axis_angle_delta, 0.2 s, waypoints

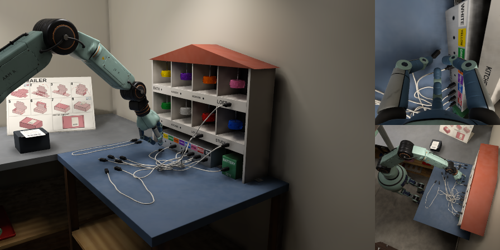R 669 153 58, 48 10 -87, 72 -61 32, 22, tips 0 -19 146, 16 10 146, -17 10 147. Base. Camera -17 -975 454, 58 78 -24, 80 -59 1

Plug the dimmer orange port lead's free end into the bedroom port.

position: 0.5 0.2 -0.1; rotation: 0.96 -0.28 -0.04 5.2; gripper: 2.2; thumb: 0.0 0.0 0.0; index: 0.1 0.0 0.0; middle: 0.0 0.0 0.0
base: 0.0 0.0 0.0
